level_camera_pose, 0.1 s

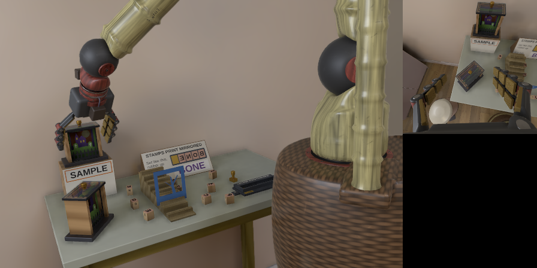R -331 256 973, -39 78 49, 78 0 62, 113. Base. Camera 539, -2 26 97, 100 7 0
R417564493461578549578500562113 B500500500

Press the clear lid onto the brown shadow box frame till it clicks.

R418563493462579549579500562132
